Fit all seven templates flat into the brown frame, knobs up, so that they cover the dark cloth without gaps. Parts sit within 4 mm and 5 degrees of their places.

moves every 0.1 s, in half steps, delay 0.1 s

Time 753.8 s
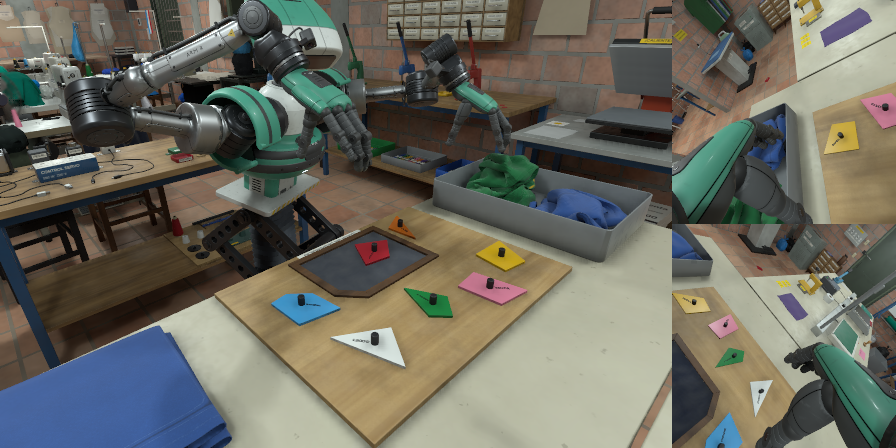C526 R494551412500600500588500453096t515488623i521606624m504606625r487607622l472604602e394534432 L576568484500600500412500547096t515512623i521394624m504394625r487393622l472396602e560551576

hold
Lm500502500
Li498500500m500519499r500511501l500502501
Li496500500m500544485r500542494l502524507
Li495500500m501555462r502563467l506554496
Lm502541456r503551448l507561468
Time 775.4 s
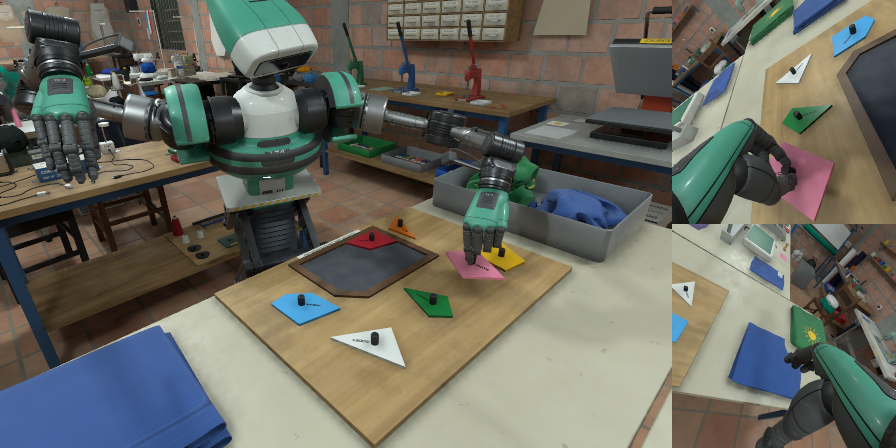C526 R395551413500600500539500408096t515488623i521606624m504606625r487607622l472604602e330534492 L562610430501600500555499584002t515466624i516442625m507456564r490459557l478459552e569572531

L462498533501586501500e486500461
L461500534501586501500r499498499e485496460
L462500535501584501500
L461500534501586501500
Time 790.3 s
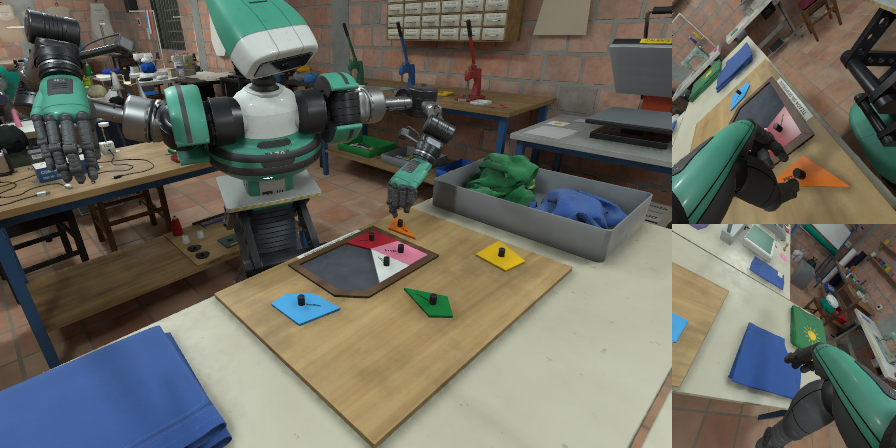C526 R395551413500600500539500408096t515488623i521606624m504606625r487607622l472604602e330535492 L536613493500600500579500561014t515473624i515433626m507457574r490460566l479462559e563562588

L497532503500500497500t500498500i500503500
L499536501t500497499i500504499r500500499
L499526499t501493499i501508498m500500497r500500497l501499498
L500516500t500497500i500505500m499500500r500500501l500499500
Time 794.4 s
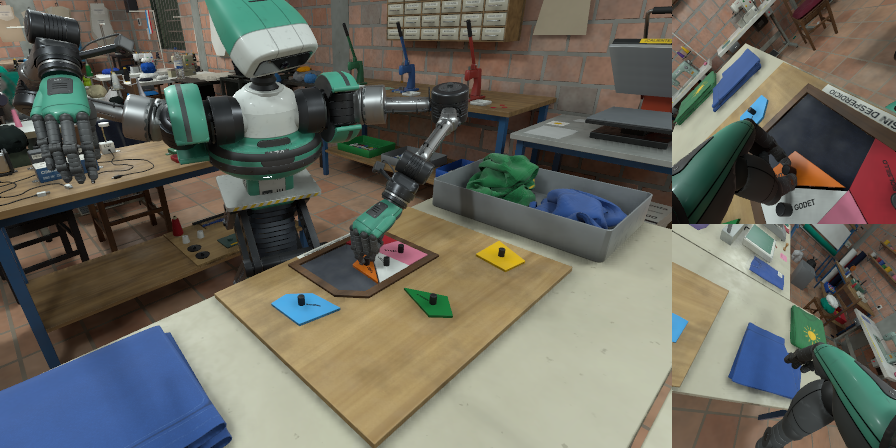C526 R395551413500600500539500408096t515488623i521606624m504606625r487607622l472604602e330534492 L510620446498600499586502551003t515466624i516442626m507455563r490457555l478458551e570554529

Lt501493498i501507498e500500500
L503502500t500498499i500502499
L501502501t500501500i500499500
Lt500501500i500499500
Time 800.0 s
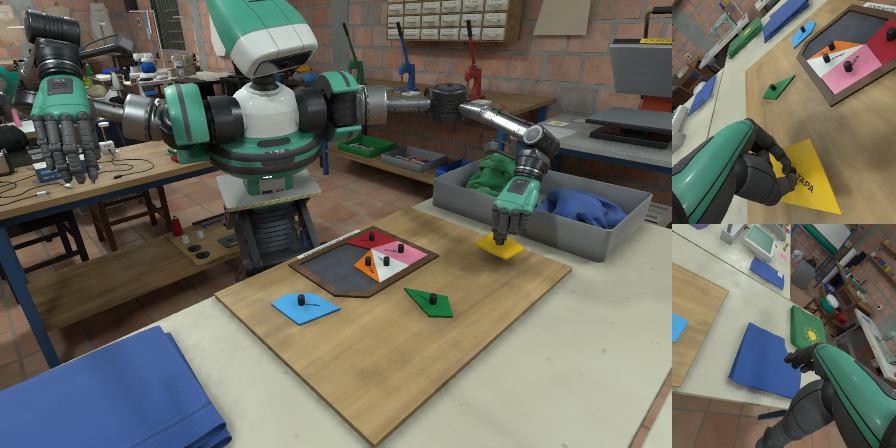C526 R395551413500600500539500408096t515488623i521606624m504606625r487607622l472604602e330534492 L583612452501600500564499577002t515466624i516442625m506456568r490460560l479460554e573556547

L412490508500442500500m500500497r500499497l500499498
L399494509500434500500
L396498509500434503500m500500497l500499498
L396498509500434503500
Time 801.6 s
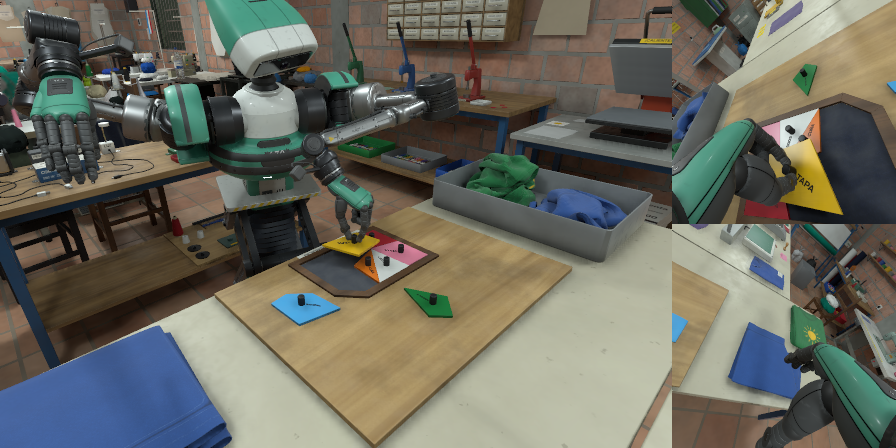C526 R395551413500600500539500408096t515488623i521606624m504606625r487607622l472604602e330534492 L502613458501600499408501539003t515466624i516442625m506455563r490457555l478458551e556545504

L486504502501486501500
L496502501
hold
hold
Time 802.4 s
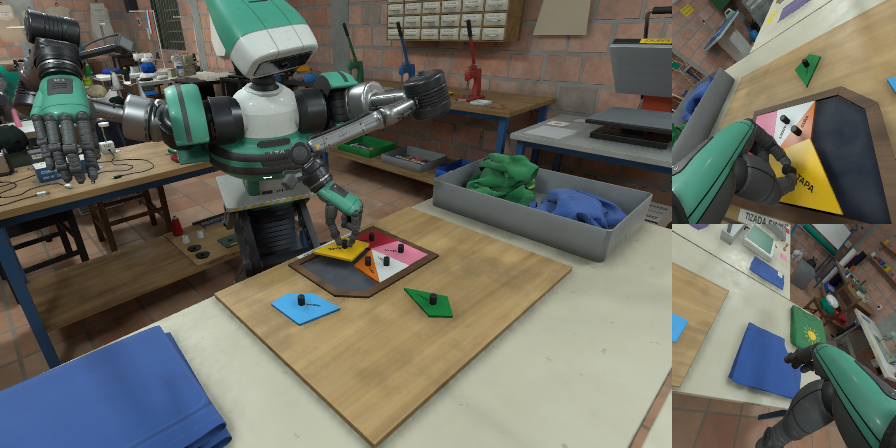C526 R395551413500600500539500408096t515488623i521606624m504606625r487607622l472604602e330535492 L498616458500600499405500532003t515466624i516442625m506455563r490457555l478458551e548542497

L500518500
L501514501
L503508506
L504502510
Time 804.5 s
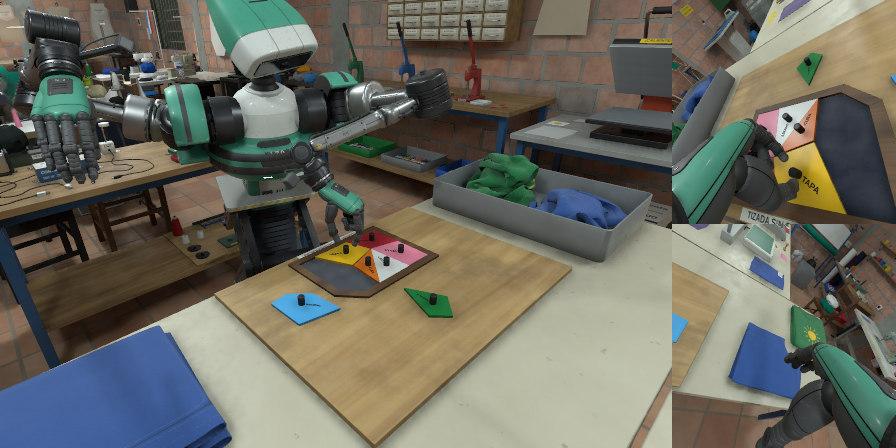C526 R395551413500600500539500408096t515488623i521606624m504606625r487607622l472604602e330535491 L499615460500600498405500532014t515474624i515433625m506457573r490460565l478460559e549542498

L525480468r500500501l501501501e505476514
L543488446m500500501e509490516
L559494426500498500500
L573498414
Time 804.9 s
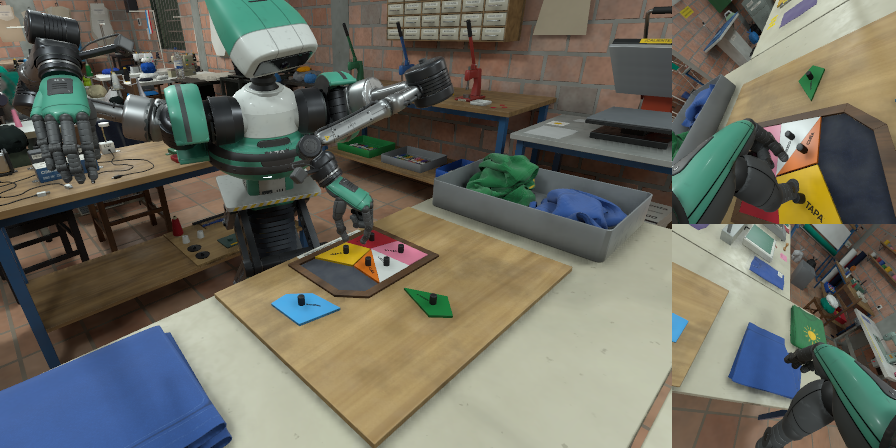C526 R395551413500600500539500408096t515488623i521606624m504606625r487607622l472604602e330535492 L505611452500600499405500532014t515474624i515433625m506457574r490460566l479461560e550536501

L579498405
L580498401500500500500
L579500400
L579502400
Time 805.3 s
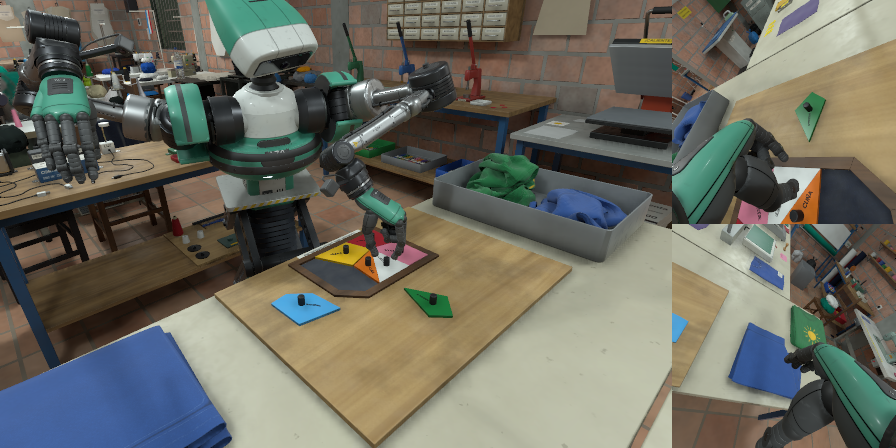C526 R395551413500600500539500408096t515488623i521606624m504606625r487607622l472604602e330535492 L521610433500600500405500531014t515474624i515433625m507457574r490460566l479461560e552539502

L574504407
L568506415
L553508434e481516477
L537510455e482508481
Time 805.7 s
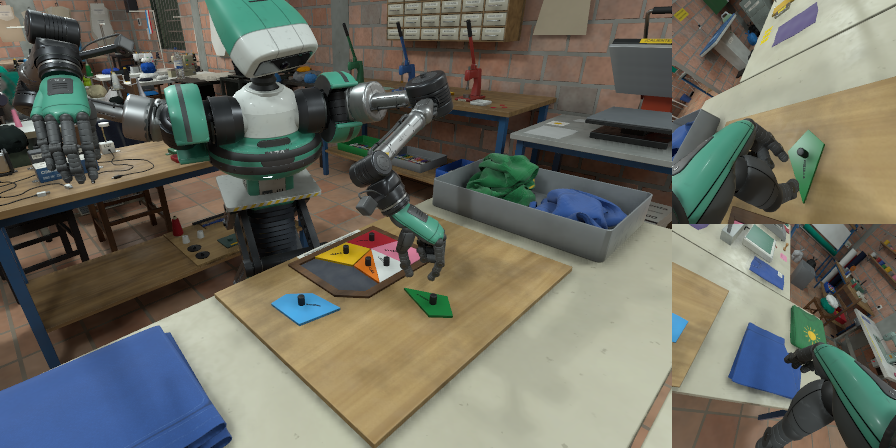C526 R395551413500600500539500408096t515488623i521606624m504606625r487607622l472604602e330535492 L535612415500600500405500531014t515474624i515433625m507457574r490460566l479461560e550543498

L518508475
L507504490
hold
L500500500500500500500
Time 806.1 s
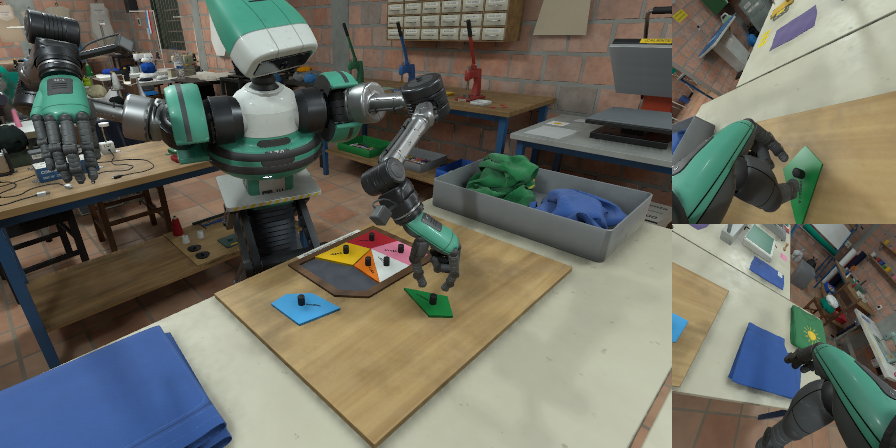C526 R395551413500600500539500408096t515488623i521606624m504606625r487607622l472604602e330534492 L539613411500600500405500532014t515474624i515433625m507457574r490460566l479461560e547545496

hold
hold
L500514500
L500528500500500497500t500498500i500503500
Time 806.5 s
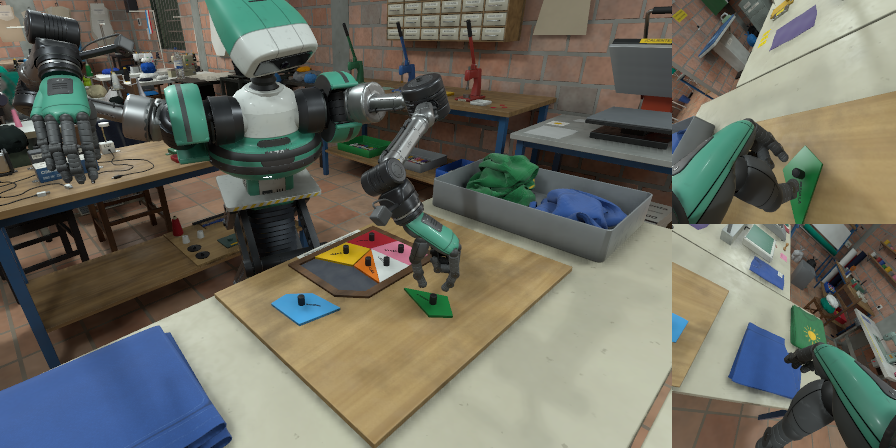C526 R395551413500600500539500408096t515488623i521606624m504606625r487607622l472604602e330534492 L539613411500600500405500532014t515474624i515433625m507457574r490460566l479461560e547545496

L500534500i500504499
L499526499t501494499i501507498m500500497r500500497l500500498
L500516500t500497500i500504500m499500500r499500500l500499500
L500508500t500497501i500502501m500500501l500500501
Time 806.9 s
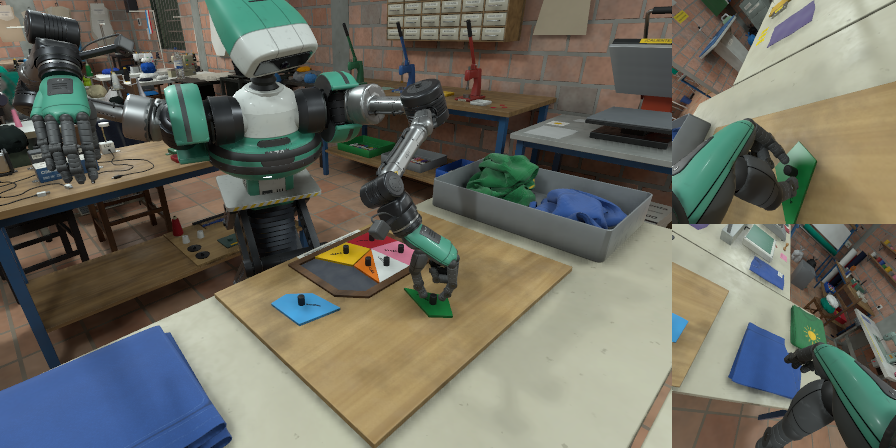C526 R395551413500600500539500408096t515488623i521606624m504606625r487607622l472604602e330535492 L539620410501600500405501532007t515469624i516439624m506457573r490460565l479461559e546548495

Li500501501r500500501l500500501
L500502500t500497500i501504500
Lt500495500i501505500
Lt500494500i501505500
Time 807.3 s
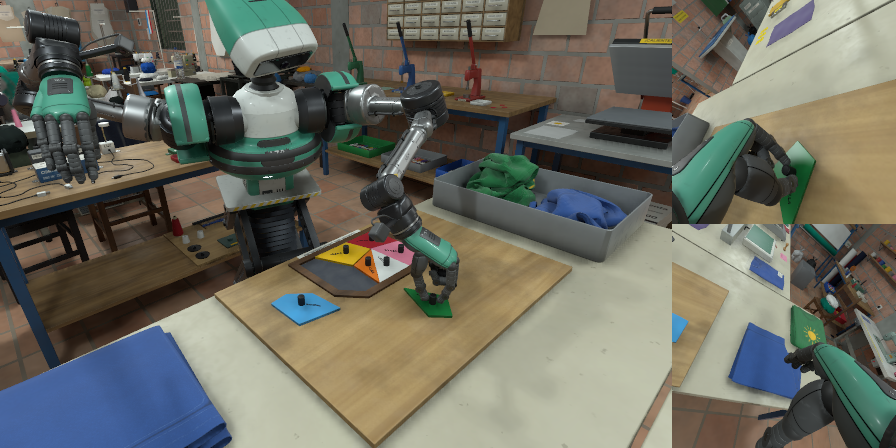C526 R395551413500600500539500408096t515488623i521606624m504606625r487607622l472604602e330534492 L539620410501600500405501532004t515468625i516440625m507457575r490460566l479461560e546548495

Lt500498499i500502499
L501494501t500494498i500506498m500500498r500500499l500500498
L501488501t501492497i501508497m500500497r500500497l501500497
L500476500m500500497
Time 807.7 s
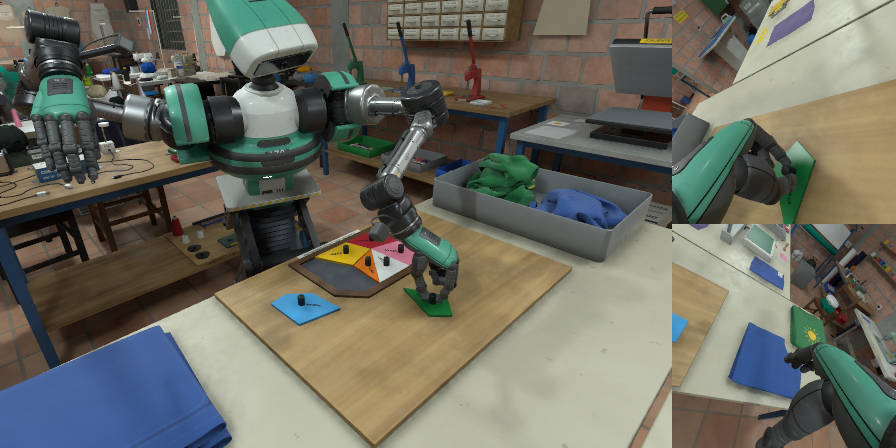C526 R395551413500600500539500408096t515488623i521606624m504606625r487607622l472604602e330535492 L539619410501600500405501532002t515466624i516442625m507456574r490460565l478461559e546548495

L500462500t501491497i502509497m500500497r500500497l501499497
L497460503500504500500i501509497m500500497r500500497
L491468508500512500500m500500497l500500498
L477480516500528500500m500500497r500500497l500500498e519476523
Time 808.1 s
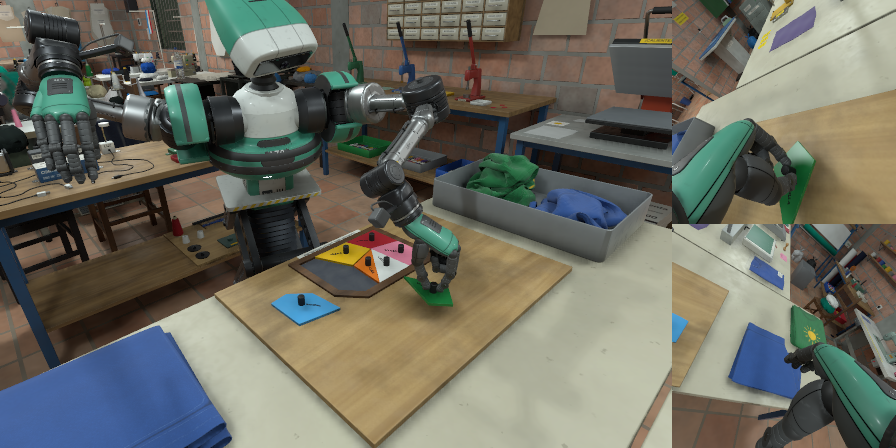C526 R395551413500600500539500408096t515488623i521606624m504606625r487607622l472604602e330534492 L539613411501600500406501533002t515466624i516442625m507456570r490460561l479460555e547546496

L464486526500546500500
L451490535501562501500m500500497r500499497l500499498
L439494543501574501500
L435496547501582501500m500500497r500499498l500499498e542494554
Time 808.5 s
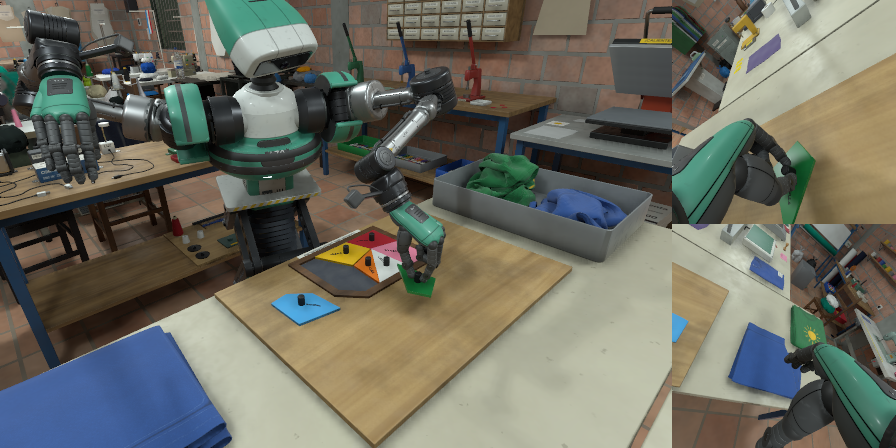C526 R395551413500600500539500408096t515488623i521606624m504606625r487607622l472604602e330535492 L529610417501600500427501568002t515466624i516442625m507456566r490459558l479460553e555541505

L433500548501584501500e539492557
L433500546501584501500m500499498r499499499l500499499
L432498547501584501500
L432500547501586501500
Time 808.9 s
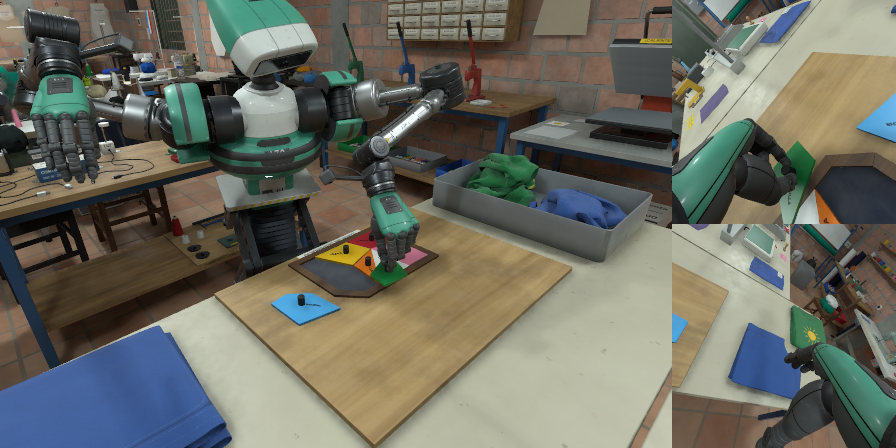C526 R395551413500600500539500408096t515488623i521606624m504606625r487607622l472604602e330534492 L517610425501600500470501595002t515466624i516442625m507455564r490458557l478459551e561540513

L432500547501586504500m500500499r500499499e520502536
L433502546501584504500
L433502546501584501500
L433504546501584501500
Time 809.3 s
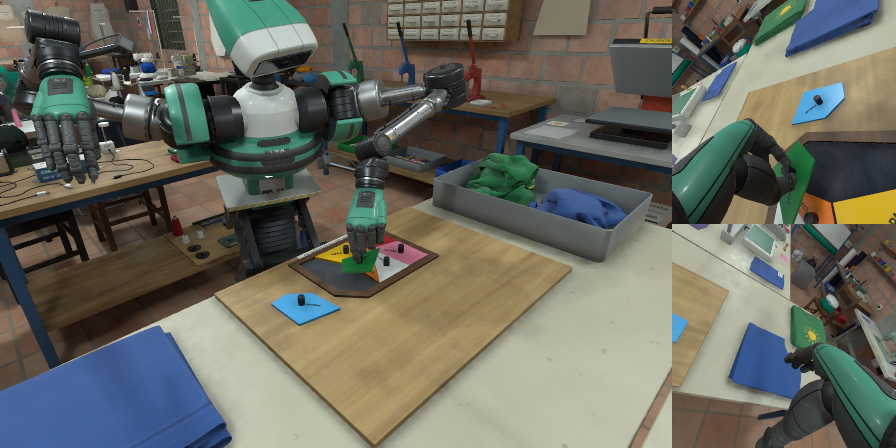C526 R395551413500600500539500408096t515488623i521606624m504606625r487607622l472604602e330534492 L504610435501600500528500596002t515466624i516442625m507455563r490458556l478458551e565541520

L433506546501584501500
L436508543501580504500
L441508539501574504500e495522480
L455510531501558501500
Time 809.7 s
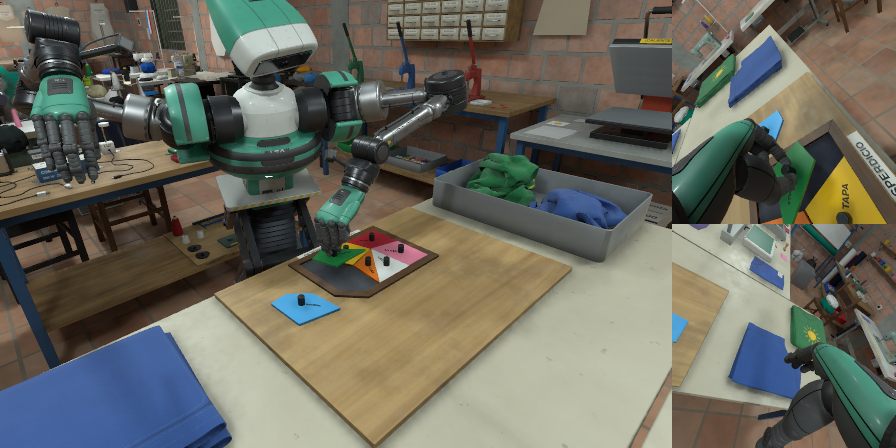C526 R395551413500600500539500408096t515488623i521606624m504606625r487607622l472604602e330534492 L490611444501600499576500566002t515466624i516442625m507455563r490458556l478458551e565545520

L468510521501540501500
L483508511501522501500
L493504504
L499500501
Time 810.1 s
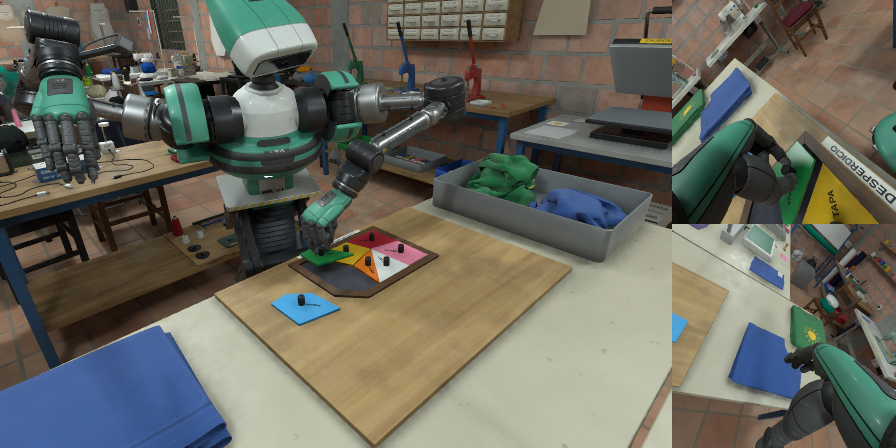C526 R395551413500600500539500408096t515488623i521606624m504606625r487607622l472604602e330534492 L485613448500600500590500544002t515466624i516442625m507455563r490458556l478458551e564548516

hold
hold
L500510500494500500500
L499520501490502501500
L499522501491502503500
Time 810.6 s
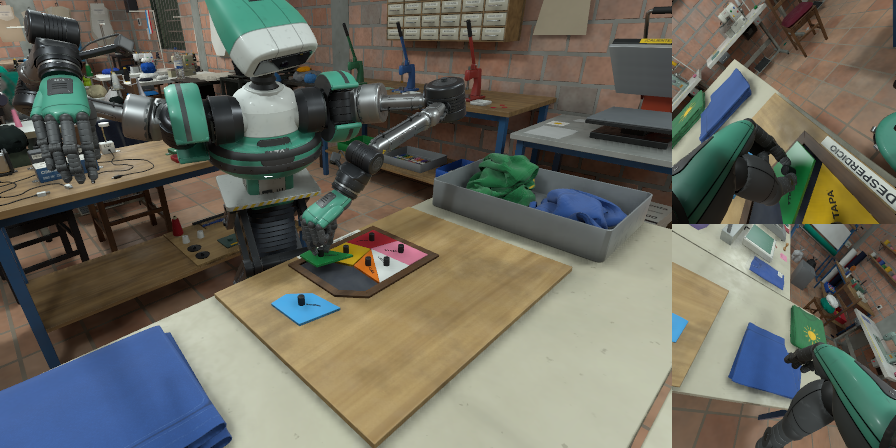C526 R395551413500600500539500408096t515488623i521606624m504606625r487607622l472604602e330534492 L484615448500600498590501544002t515466624i516442625m507455563r490458556l478458551e564549516

L500518500496500501500
L500514500
L499510501
L499508501
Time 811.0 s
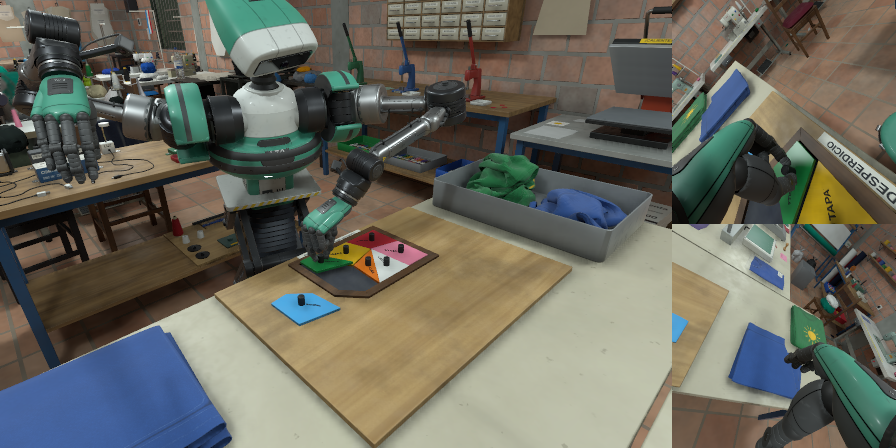C526 R395551413500600500539500408096t515488623i521606624m504606625r487607622l472604602e330534492 L484618448499600495590503544002t515466624i516442625m507455563r490458556l478458551e564551516

L499508501
L500504503
L498502504500498500500t500494499i501507498
L498502504t500498499i500502499
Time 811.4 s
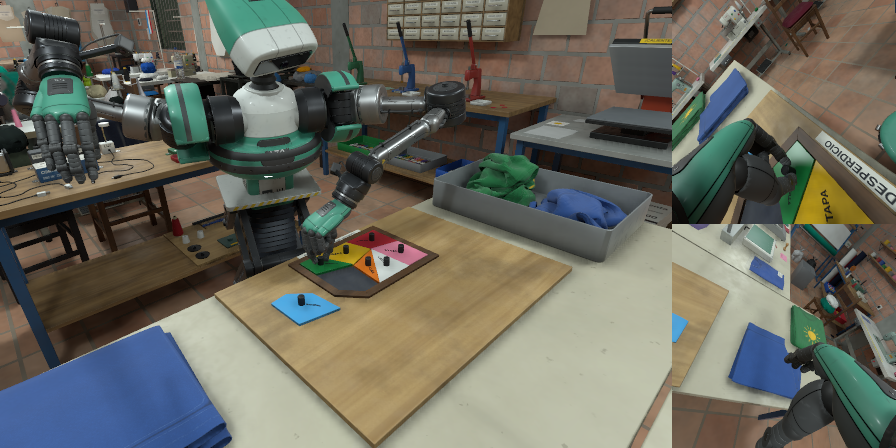C526 R395551413500600500539500408096t515488623i521606624m504606625r487607622l472604602e330534492 L484620448499600495590503544002t515466624i516442625m507455563r490458556l478458551e564551516

L499504501t500501500i500499500
L500502500i500498500
Lt501502500i500498500
Lt500502500i499498500
Lt500506500i499494500m500500502r500501501l500501501
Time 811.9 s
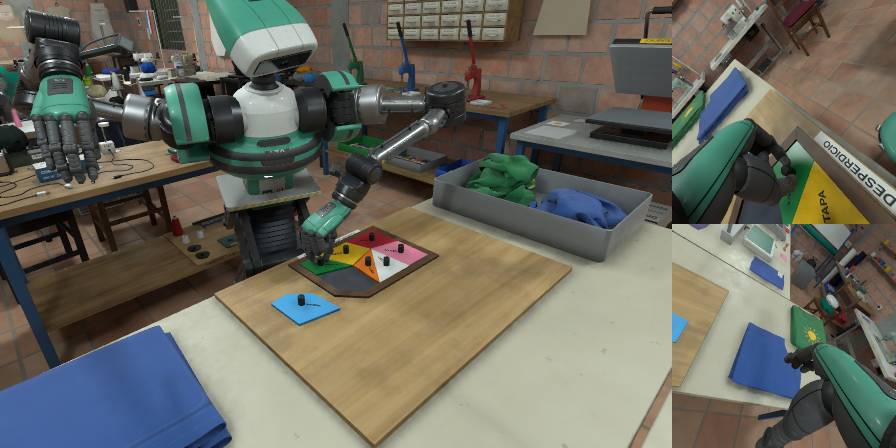C526 R395551413500600500539500408096t515488623i521606624m504606625r487607622l472604602e330534492 L484620448499600495589503545005t515468624i516440625m507455563r490458556l478458551e564552516

Lt500505500i500493500r500503503l500500503
Li500495500m500501507r500502506l501502505
Lm500501504l500501503
L500494500m500502505r500500503l501502504
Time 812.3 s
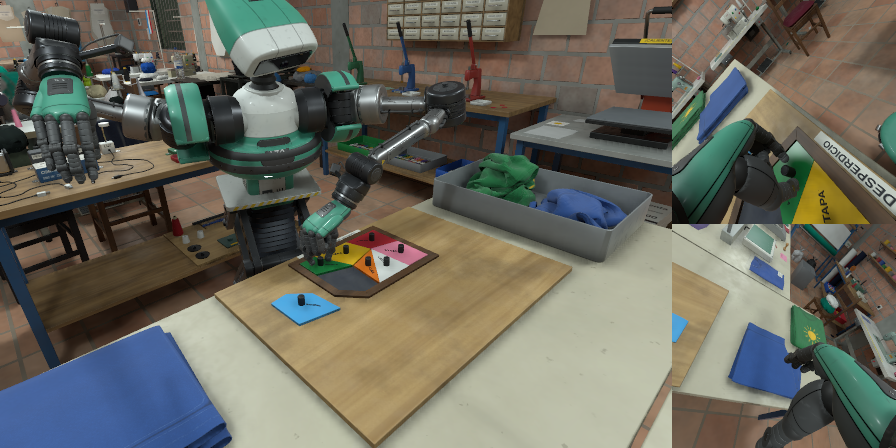C526 R395551413500600500539500408096t515488623i521606624m504606625r487607622l472604602e330534492 L484620448499600495589503545014t515473624i515433625m507456566r490460559l478459554e564552516

L500484500m499501504r500500502
L500472500r500500502l501501503
L499462501r500500502e501482504
L497460491500502500500m500499502r500500502e496482496
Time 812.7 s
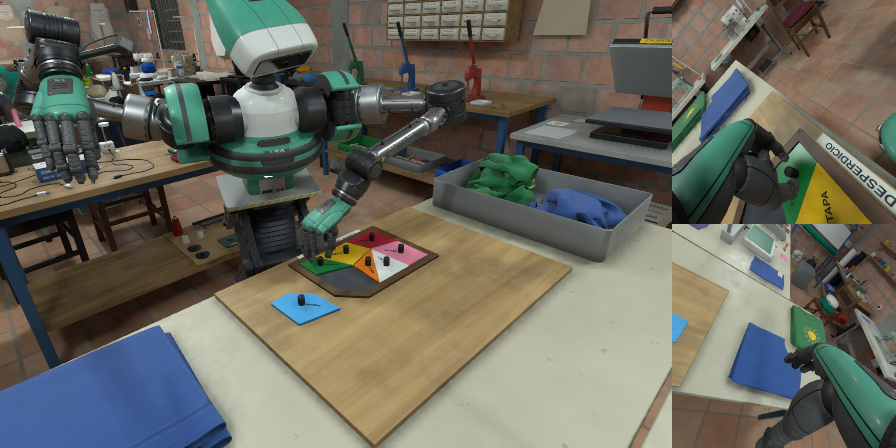C526 R395551413500600500539500408096t515488623i521606624m504606625r487607622l472604602e330534492 L484617448499600495589503545013t515474624i515433625m506458572r490460563l479461558e565551517

L495466474501506499500r500500502l500500501e488486481
L489478442503516497500
L480490404504526499500
L472500379504532499500m500500501
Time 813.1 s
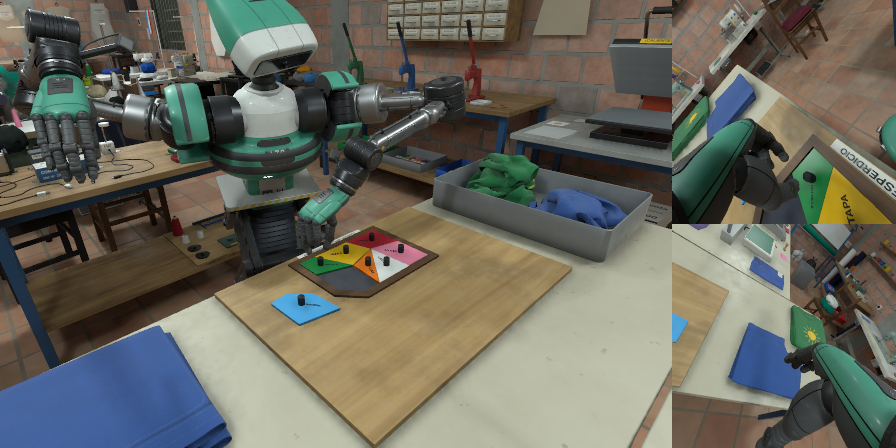C526 R395551413500600500539500408096t515488623i521606624m504606625r487607622l472604602e330534492 L483611443500600495591502540014t515474624i515433625m506457573r490460566l479461559e562548513

L470502367504534499500e401536390
L473506386503530500500e399530406
L480512420503522500500
L490512454500512500500
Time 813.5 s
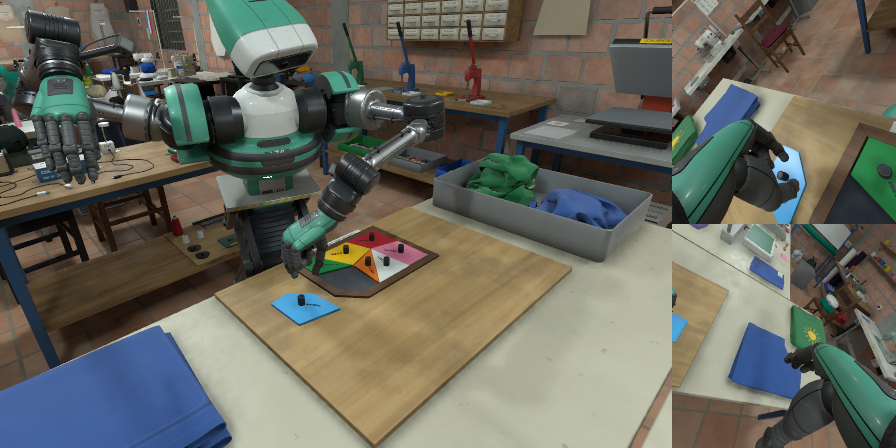C526 R395551413500600500539500408096t515488623i521606624m504606625r487607622l472604602e330535491 L478611419500600500598500519014t515474624i515433625m506457574r490460566l479461560e544555492

L498506480
hold
hold
hold
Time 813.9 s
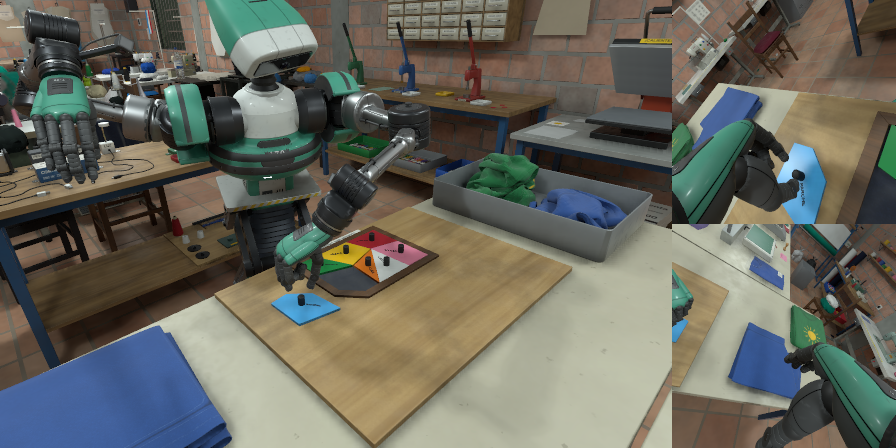C526 R395551413500600500539500408096t515488623i521606624m504606625r487607622l472604602e330535491 L476613413500600500599500513014t515474624i515433625m506457574r490460566l479461560e537558487

L500516500499500499500
L499532499t500498500i500503500
L500536500t500497499i500503499
L501526499t500494499i500507499m500500497r500499498l501499498
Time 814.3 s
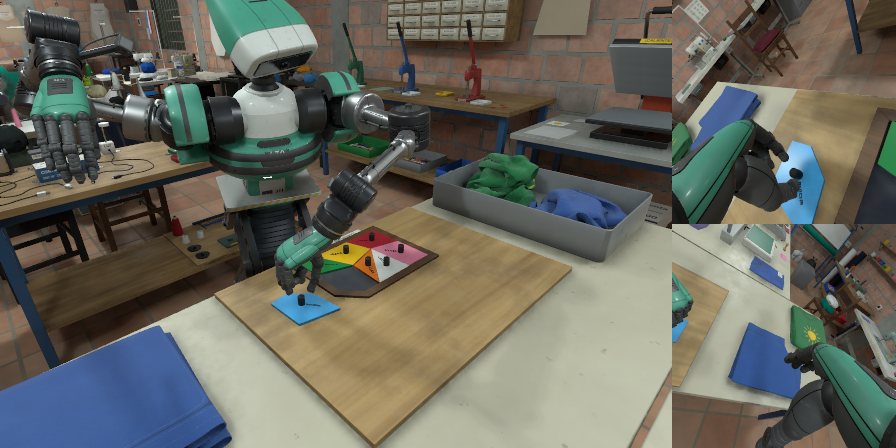C526 R395551413500600500539500408096t515488623i521606624m504606625r487607622l472604602e330535491 L476617413500600500599500513012t515473624i515434625m506457574r490460566l479461560e536560487

L500516500t500497500i500504500m500499500r500499500l500499500
L500510500r500500501
Lt500499501i500503501m500500502l500500501
Lt499497500i500504500
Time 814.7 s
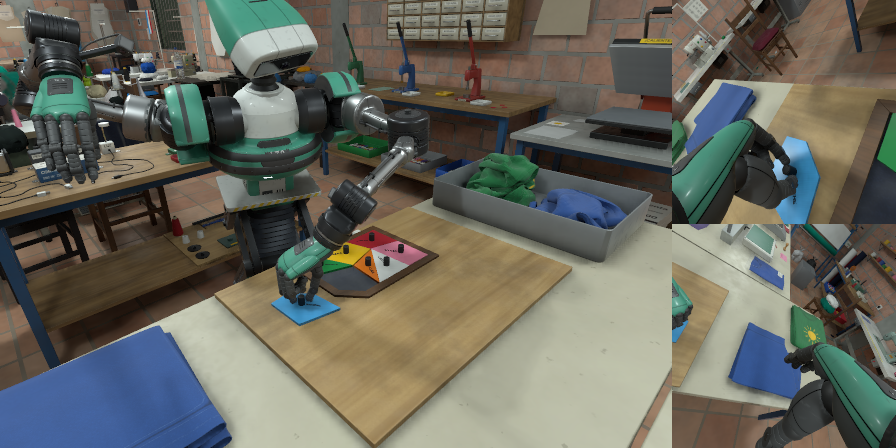C526 R395551413500600500539500408096t515488623i521606624m504606625r487607622l472604602e330535491 L476620413500600500599500514007t515469624i516439625m506456574r490460566l478460559e536562487

Lt500496500i501505500
Lt500496500i501506500
Li501504499r500500499
L500494500t501493498i501508497m500500497r500500497l500500498
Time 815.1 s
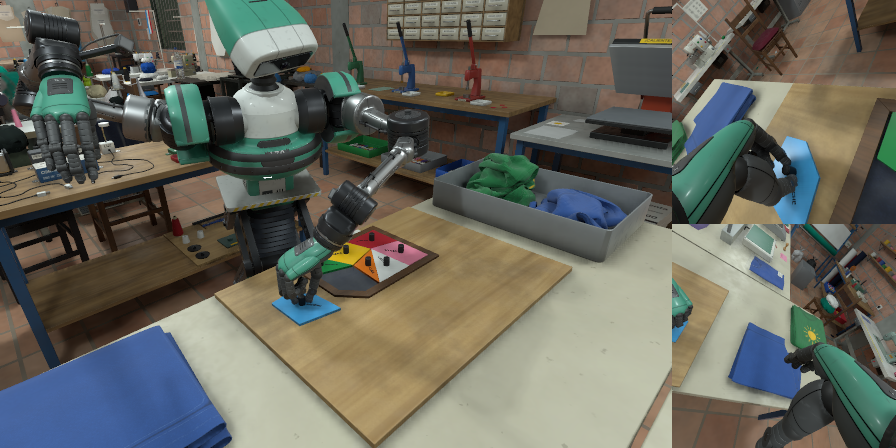C526 R395551413500600500539500408096t515488623i521606624m504606625r487607622l472604602e330535491 L476620413500600500599500514003t515467625i516442626m506457574r490460566l479461560e536562487

L500488500t501492497i501508496
L500476500t501489497i501510497m500500497r500500497l501500497
L499464501m500500497r500500497e504476504
L501460501499496501500m500500497r500500497l501499498
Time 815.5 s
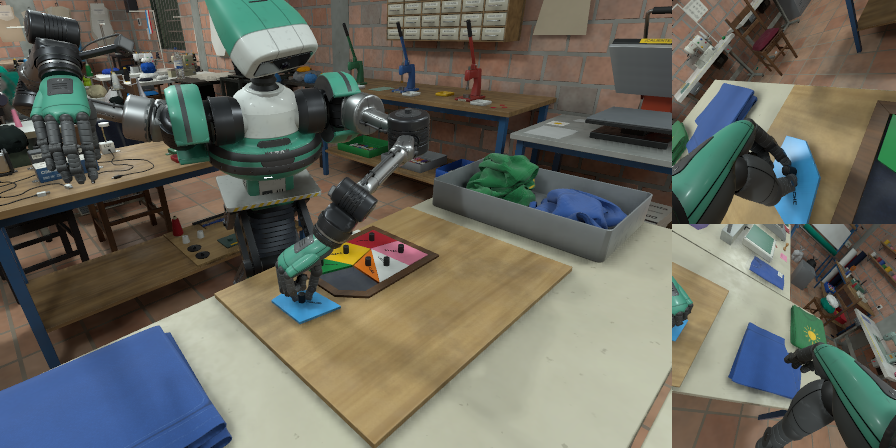C526 R395551413500600500539500408096t515488623i521606624m504606625r487607622l472604602e330535491 L476618413500600500599500513002t515467624i516443625m506457572r490460563l479461557e536561487

L503470503500488500500m500500497r500500497l500500498
L508482506500474500500
L512488510500458500500m500500497r500499497l500500498
L518488513500442500500e550460539
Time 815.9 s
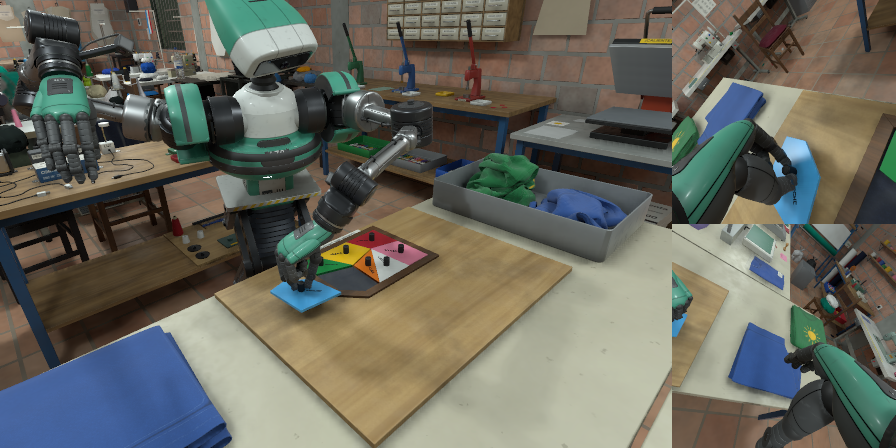C526 R395551413500600500539500408096t515488623i521606624m504606625r487607622l472604602e330535492 L477612413500600499598500522002t515466625i516442626m506456568r490460560l479460555e539556489

L519492518500430500500m500500497r500499498l500499498e545444540
L522494518500424500500e533428538
L523498519500422500500m500500497r500499498l500499498e516414535
L522496518499422501500
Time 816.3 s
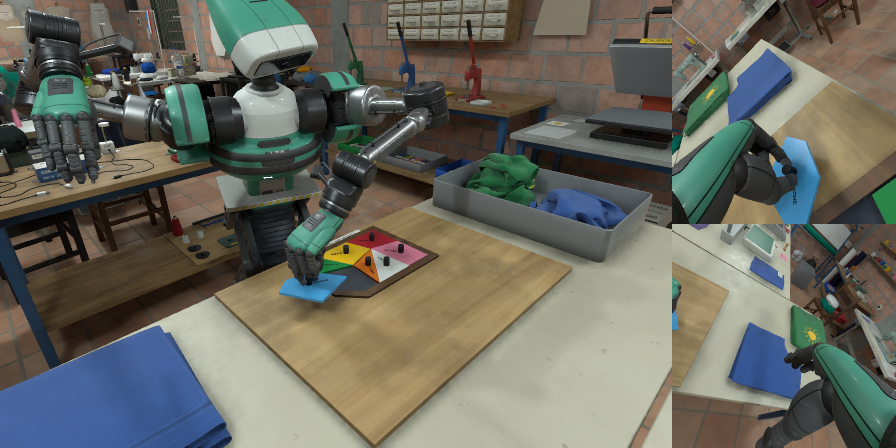C526 R395551413500600500539500408096t515488623i521606624m504606625r487607622l472604602e330535491 L481611416501600499578500562002t515466625i516442626m507456565r490459558l478459553e548546496

L521498519501422501500e489424521
L521500519501424501500m500499499r499498499l500499499e492458512
L521500516500422500500
L522500515500420500500
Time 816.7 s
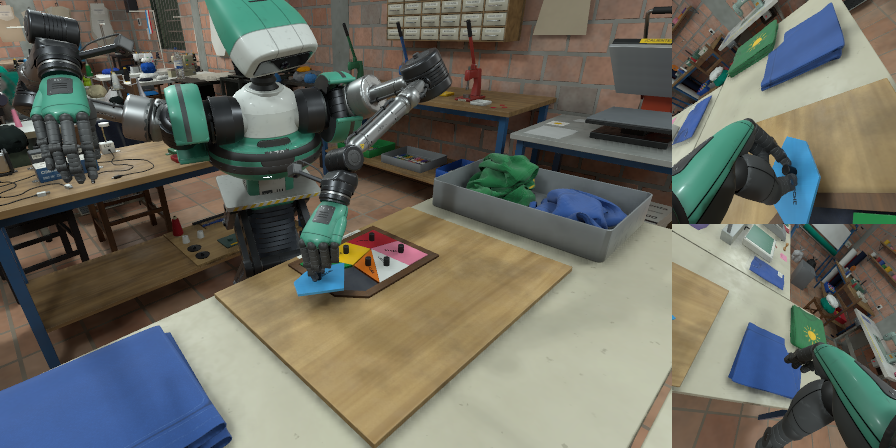C526 R395551413500600500539500408096t515488623i521606624m504606625r487607622l472604602e330535491 L485611420500600499530500595002t515466625i516442626m507456563r490457556l478458551e547531501

L522496515500420500500
L522496515500420500500e472484485
L521498516500420500500e464484479
L521500516501420499500e460488474
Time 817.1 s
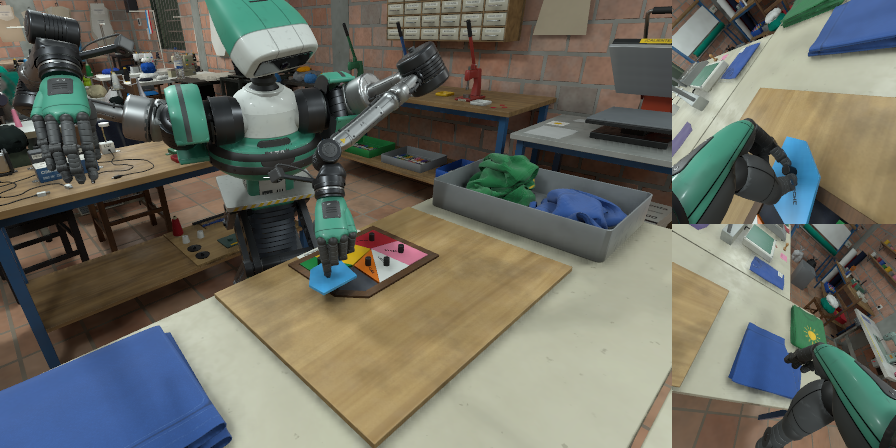C526 R395551413500600500539500408096t515488623i521606624m504606625r487607622l472604602e330535491 L490610423499600499476501597003t515466625i516442626m507455563r490457556l478458551e543527499

L522500518501420499500e461496473
L521502519501420499500e460500472
L521504519501420499500
L519506518501420499500e473530468
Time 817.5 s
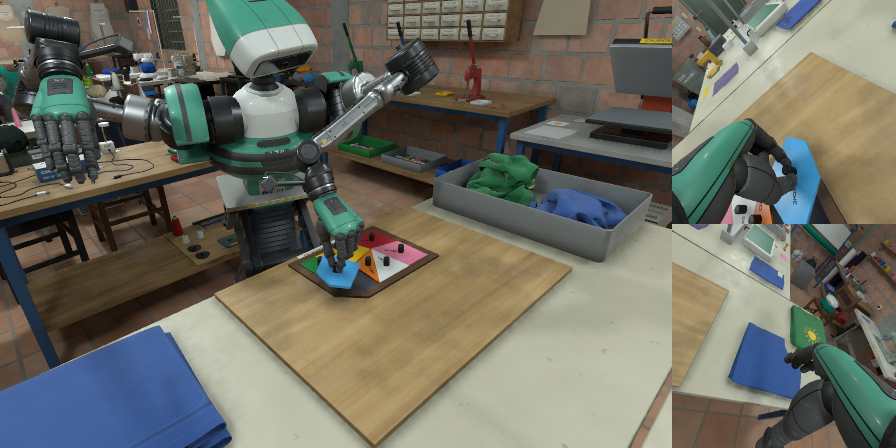C526 R395551413500600500539500408096t515488623i521606624m504606625r487607622l472604602e330535491 L494611426500600499434501575003t515466625i516442626m507455563r490457556l478458551e537527495

L519506518503420500500e483542470
L519506518501424501500e483534475
L518506516500432500500e478520479
L514506512501444499500
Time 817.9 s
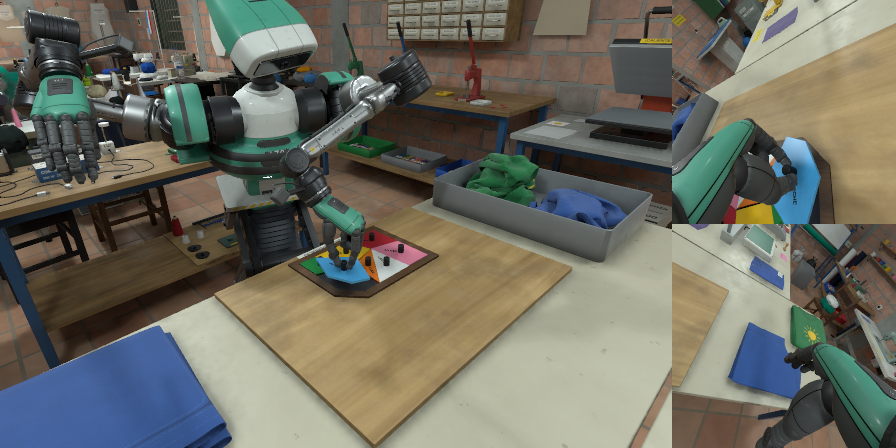C526 R395551413500600500539500408096t515488623i521606624m504606625r487607622l472604602e330535491 L498612430500600499404500530003t515466625i516442626m507455563r490457556l478458551e533532490

L508504509501462499500
L505506506501478501500
hold
hold
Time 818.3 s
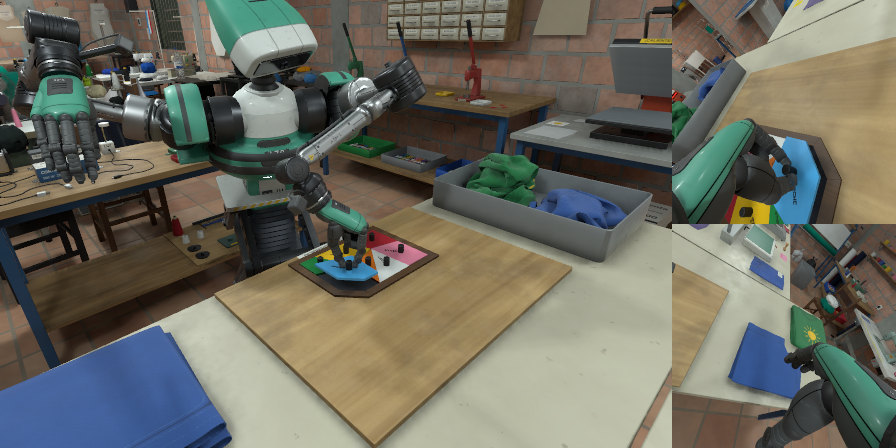C526 R395551413500600500539500408096t515488623i521606624m504606625r487607622l472604602e330535491 L500613432500600499400500501003t515466625i516442626m507455563r490457556l478458551e531535488

hold
hold
L499510501503502497500
L500520500507504496500
L500522500
